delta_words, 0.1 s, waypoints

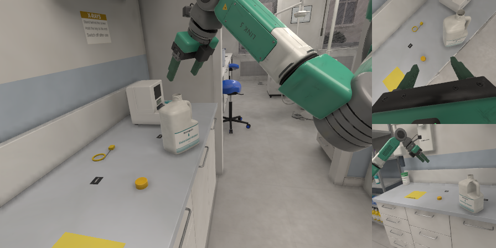R -15 90 599, -40 78 47, 75 -1 66, 80. Base. Camera 1399, -3 38 92, 100 8 0

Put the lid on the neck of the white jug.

R left 18 down 26 away 4 tipnear 1 ccw 5 B500500500
